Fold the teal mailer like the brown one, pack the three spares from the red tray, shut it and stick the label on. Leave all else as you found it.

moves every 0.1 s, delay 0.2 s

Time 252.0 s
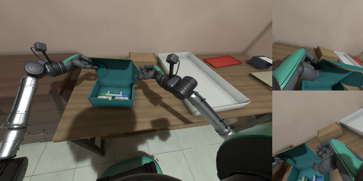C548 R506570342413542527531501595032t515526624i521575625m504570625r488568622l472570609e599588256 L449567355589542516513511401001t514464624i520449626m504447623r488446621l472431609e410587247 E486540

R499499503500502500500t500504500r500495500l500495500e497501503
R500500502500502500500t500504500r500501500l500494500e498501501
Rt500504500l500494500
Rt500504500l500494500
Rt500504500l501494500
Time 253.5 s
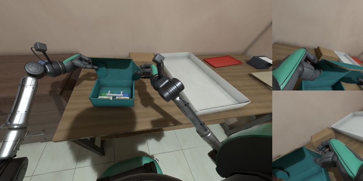C548 R504570347426544551556496583012t516544624i521573625m504570625r488567622l472564610e582597259 L449568355589542516513511401001t515464624i521449626m504447623r487446620l472432609e410587247 E486540

R491500499500514499500t501506498i500496499e471508506
R491500499499514499500t501505499i500497500e469507507
R489500499499515500500t501504499m500498500e465505507 Lr501502499l501502500
R488500500498516500500t501505498i500496500m500497500r500498499l500499500e462503509
R486500501498517499500t501506497i500495499m500496499r500497499e463499516 Lt501486495i499510496
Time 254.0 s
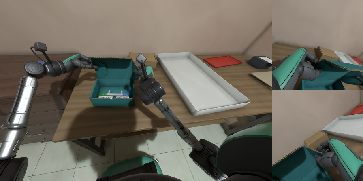C548 R500570348443546568575496566001t516552621i521568625m504567625r488566622l472568609e566602262 L449567355589542517513511401001t515464624i521449626m504447623r487446620l472433609e410587247 E486540

R484500501497517499500t500506497i500494499e467494522 Lt502484494i498512495m500503498l500501500
R488500501498512500500l500499500e478494518 Lt502482494i498513495m500504498l500501500
R494500500499505500500m500496499 Lt502482493i498514494
R498501500i500493498 Ll500502500
hold
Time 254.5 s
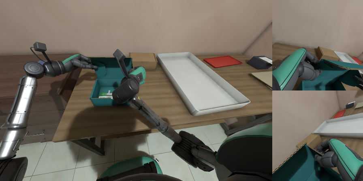C548 R496570348461548579589497546001t516552621i521569625m504567625r488563621l472567609e553600269 L449568356589542517513511401001t514463624i520448626m504447623r488446620l472435609e410587247 E486540

Rr500499500
R497500500500501500500
R495500500500504500500 Li500515494l500502500
R494500501500507501500m500497499
R493500501500507501500
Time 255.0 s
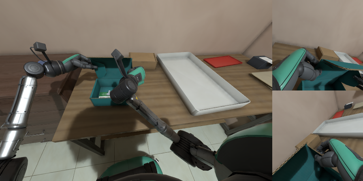C548 R495570348463548579590497544000t516552621i521569624m504566625r488563621l472567609e552600269 L448568356589542517513511401000t514463624i519449626m504447623r488446620l472437609e410587247 E486540

R494501501499507501500
R494501501499507501500 Ll500502500
R494500501500507501500r500501500
R494500501500506500500
R495500501500504500500
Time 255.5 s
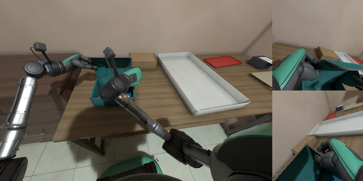C548 R493570348475547584596499529001t516552621i521569625m504567625r488563621l472567609e542598271 L448568356589542517513511401000t514463624i520449626m504447623r488446620l472440609e410587247 E486540

Rr500499500 Ll501502500
hold
R499501501
hold
R499502499r500501500 L503500498501501500500
R499503497501499500500 L503500496502502500500
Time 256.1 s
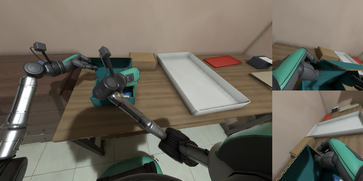C548 R493570349479547586597499525001t516552621i521570625m504567625r488562621l472567609e540598271 L448567356589542517513511401000t514463624i520449626m504447623r488446620l473442609e410587247 E486540

R499505493502499500500 L503501492505503501500
R499507489504499500500 L503502488507504501500
R499510487505498501500t499506498r500499500e514506492 L503504485510505501500
R500513485506499501500e517507491 L504505483511506501500
R500516486506499500500 L504507482512506501500
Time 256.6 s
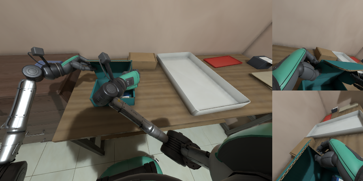C548 R493571345479543588597498525001t516552621i521570625m504567625r488563621l472567609e542599269 L449568352590542516509519402000t514463624i520449626m504447623r488446620l473442609e410588244 E486540

R500518487506499500500t499506497r500501500 L504509483512506502500
R500517489505499500500 L504509485511506502500
R500516492504499500500 L504510488509506501500
R499514495503499500500r500499500 L503509491506505501500
R499511497502499500500 L503507494504503501500t504480493i500513494r500501499l500501500
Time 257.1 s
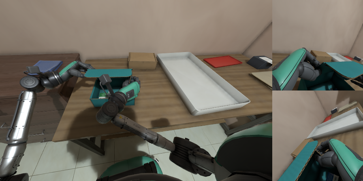C548 R493577338478532592597496524001t516552621i521569624m504566625r488563621l472567609e549602264 L449571344590541516499539408001t513464624i520450625m504447623r488446620l473442609e413593238 E486540

L503505497502502500500
Rr500501500 Lt505480493i500511495
hold
Li499510496r499500500l500501500
Ri500493499r500499500
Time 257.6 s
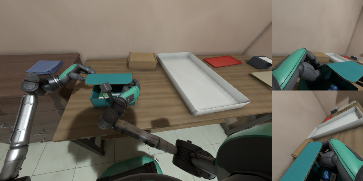C548 R493580337478529593597495524001t516552621i521570624m504566625r488564621l472567609e552603262 L449573342590541515495544410001t514465624i522451625m504447623r488445620l473443609e414595236 E486540

R501503503t500502499i500497500m500499500r500499500
R505503505t500499500i500501500m500501500r500499500
R506502505i500501500r500502500l500501500
R506502503t500498500i500502500m500502500r500503500l500503500
R505501501t500497500i500503500m500502500r500504500l500504500
R504501498t500494501i500505500m500505500r500505500l500505500
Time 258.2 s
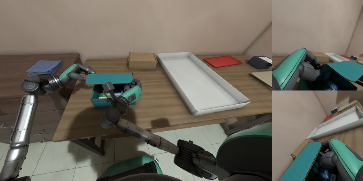C548 R495580338478529593597495525003t516551621i521571625m504567625r488564621l472568609e554603262 L450573342590540515495544410001t515465624i523450625m504447623r487445620l473444609e414595236 E486540

R503500490t499480502i500509500m500510500r500507500l500508500
R504498480t499477503i500507501r500509500l500505500
R506497474t499480502i500503500m500504500r500505500l500501500e508502491
R507496472t500488501i500499500m500498500r500500501e510501491
R510495478497499499500i500496500m500496500r500497500
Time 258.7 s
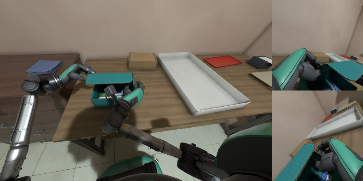C548 R497580332477530593597495525032t515531624i521580625m504577625r487574621l472576609e556603259 L450573342590540515495544410001t515465624i523450625m504447623r487445620l473444609e414595236 E486540

R513494488494498497500t500497500i500496500m500495500e506502488
R518494497489498493500i500496500e503503485
R522493502486497491500t500499500i500496500e502502490
R524493507487496491500i500496500e507500497
R524495510490494493500e510500496
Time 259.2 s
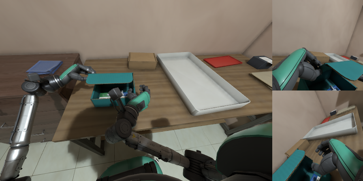C548 R504578324477542588596492528035t515523624i521575625m504572625r487572621l472574609e559604254 L450573342590540515495544410001t515464624i523450626m504447623r487445620l473444609e414595236 E486540

R521495515494493496500e512500490 Li497512495r501501500l500501500
R518495519498491499500e516499491
R514496527499488502500e521497499
R511497534499486503500e523495507
R509496542498484504500e520494514 L501503499501500501500
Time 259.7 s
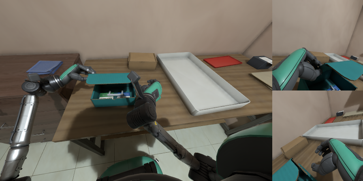C548 R515576333468555577589490545034t515523624i521571625m504572625r487572621l472574609e567604250 L450573342590540515495544410001t515464624i523450626m504447623r488445620l473445609e414595236 E486540

R507496547497482505500e518492518 L501504497503500501500
R505495539497481504500e519491518 L501508493506500500500
R504495527498482501500 L501511491508500500500
R503496518498482499500 L502514489510500501500
R503496516498482498500 L502516489512500501500
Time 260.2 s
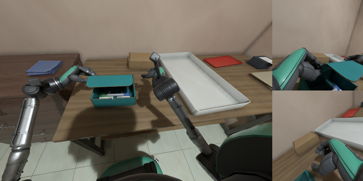C548 R517574352443556560571497570034t515523624i521571625m504572625r487572621l472574609e577600258 L450575339590540519495551414001t515465624i523451625m504446623r488444620l473445609e417597232 E486540

R503496517498482498500 L502518490512501501500
R503496518499482498500 L502517491511501501500
R503496518499483498500 L501515494508501501500
R502496518499483498500 L501512497504501500500t504479492i497510495m501506497l500501500
R502496518499482497500 L501508499501500500500
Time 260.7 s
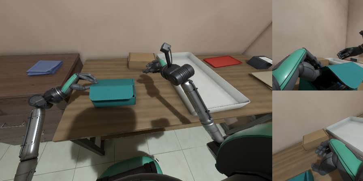C548 R518572360429560537545497589034t515523624i521571625m504572625r487572621l472574609e587593265 L450581335589537527494568427002t514465625i523452625m504445623r488442621l473445609e424601227 E486540

R502497517499483497500 L501506500
R502498512499488498500
R501499506
Re503497501
hold
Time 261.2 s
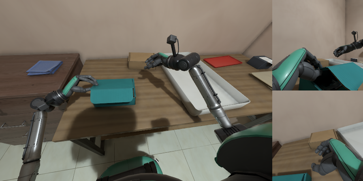C548 R519571365424563519522497598034t515523624i521571625m504572625r487572621l472574609e592586273 L450582334589536528494570428002t514466625i521452625m505445623r488441621l473446609e425601227 E486540

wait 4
Lt505478492i498509496r500505498l500501500
R499501501
hold
hold
R500500501
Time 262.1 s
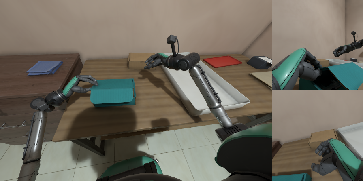C548 R518571366424563519522497597034t515523624i521571625m504572625r487572621l472574609e593586273 L450583334589536528494570428002t514465625i520451625m505445623r487441621l472447609e425601227 E486540

R500499501500497500500t500494500i500505500m500505500r500505500l501505500 Lt504487496i500505498m500504498r500503499l500501500
R498499503501490498500t500489500i500511500m500511500r500511500l501508500 L500504502495499499500t501498500i500501500m500501500r500501500l500501500
R497498504501484495500t500484500i500516500m500516500r500514501l500516500 L499504503492498499500t500501500i500499500m500499500r500499500l500499500
R497498504501482494500t500482500i500518500m500518500r500516501l500516498 L498504504490498499500t500501500i500498500m500498500r500499500l500497500
R497497504502482495500t500481500i500518500m500518500r500518500l500515496 L497503504490498499500t500501499i500495501m500497500r500498500l500496500
R497498503502481495500r500514499l500509496 L495501504490499499500t501500499i500497500m500497500r500499499l500496500
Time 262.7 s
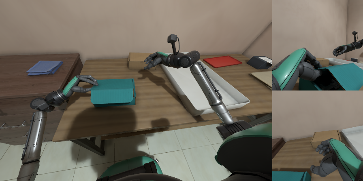C548 R518571366425565510510496599053t515513624i521581625m504581625r487581622l473583609e594583276 L450583335589537527496566425005t513468625i520451625m505445623r487439621l472448609e424601226 E486540

R496498503503481495500 L493499504491499499500t501503499i500487501m500491501r500495499l500490500
R496497503503482495500 L491498504490500499500t502508499i500484500m499485501r500491499l500485500
R495498503503482495500 L489496504489500499500t503514499i501480500m499478501r500484499l500482500
R496497503504482496500 L487494505489500500500t502514499i501484500m499484501r500485499l500486500
R496497503504481496500 L486492506489501500500t501506500i501490500m500493501r500488499l500490500
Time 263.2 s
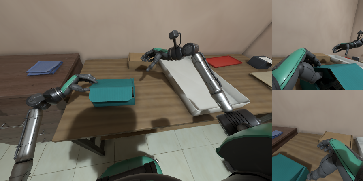C548 R516570367433573487473493596090t515494624i521599625m504599625r487600621l473596606e592576286 L447582336589539521498552414027t514476624i520436626m505432624r488428621l472433609e417598227 E486540

R496498502504482496500 L484490508488502500500t499500500m500501500r500499500
R496498502505482497500 L482489510487502500500m500504500r500505501
R496498502505482497500 L480487512487502500500t500498500r500508501
R496497501504484498500 L481488511489502500500
R498498500502491499500 L489493506493501500500
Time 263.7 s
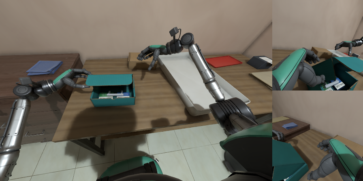C548 R514569367445578471442489581090t515494624i521599625m504599625r487600621l473596606e586571294 L439578340590543510495532405046t515484624i521423626m504422625r488419621l472421609e408591235 E486540

hold
L500499499500500500500
hold
hold
R501501493500507499500 L500504496500494506500t500505500i500495500m500495500r500495500l500495500
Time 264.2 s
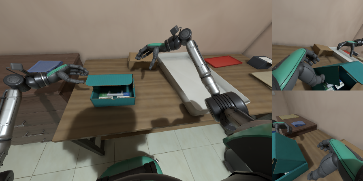C548 R513568367449580467433488573090t515494624i521599625m504599625r487600621l473596606e584570297 L435575342590543505494524403045t515483624i521423626m504424625r488423621l472421609e405588239 E486540

R503502486499514498500 L501509491499488511500t500510500i500490500m500489500r500490500l500490500
R504502481499517498500 L503509486499486514500t500515500i500485500m500484500r500485500l500486498
R504502480499517498500 L504508485498486514500t500518500i500484500m500482500r500483500l500486496
R503505481499517498500 L505508486498486514500t500518500i500482499m500482500r500482500l501489495
R502507483498517499500 L507509486497487514500t500515499i500486499m500486500r500489500l501492496
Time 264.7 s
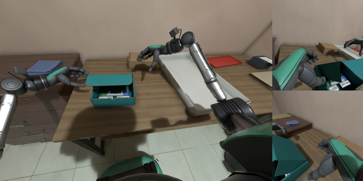C548 R515569362446581477448490585090t515494624i521599625m504599625r487600621l473596606e593573288 L436579339581556518505523403069t515495624i521411626m504411625r488411622l472408608e402589227 E486540

R500510483498516499500 L508508485497487514500r500493500l500493496
R499511482498516499500 L509507484497487514500r500496500
R498514482498516498500 L510507484496488514500
R497518482498516498500 L511506484496488514500r500498500l499496498
R493527482498515499500 L512506484496488514500l499496498
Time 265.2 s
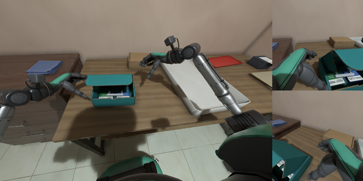C548 R515574353443582492476493597090t515494624i521599625m504599625r487600621l473596606e601576277 L439584331558575531524521405096t515512623i521396625m504394625r487394622l473400604e400589217 E486540

R488533482498513500500 L512506484495488514500
R486535487499507500500 L512505483494489514500
R486534493 L513504483494489513500
R487532498 L513504483494489513500
R488527500 L514504483494489514500
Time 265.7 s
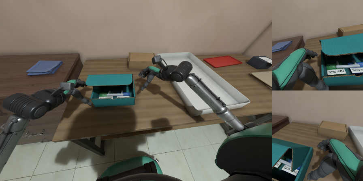C548 R511587346443582502496495600090t515494624i521599625m504599625r487600621l473596606e600581270 L443588324534588534537521409096t515512623i521396625m504394625r487393622l472396602e404592217 E486540

R490517500 L516502483494490514500
R493508500500501500500 L520502482495490514500
R495502500 L526502482496490515500
R497501500 L531503485496491514500
R498501499 L533504495496496510500
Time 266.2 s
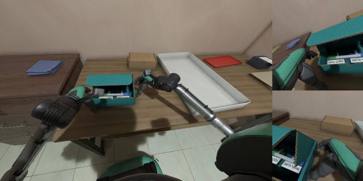C548 R505599346444583502496496600090t515494624i521599625m504599625r487600621l473596606e595586267 L451590313502596529550524417096t515512623i521396625m504394625r487393622l472396602e413596229 E486540

L533505506497502505500e522502526
L529507512497506501500e516500519
R499500500 L523509513496507499500
L511512510494507498500
L500515508493507497500
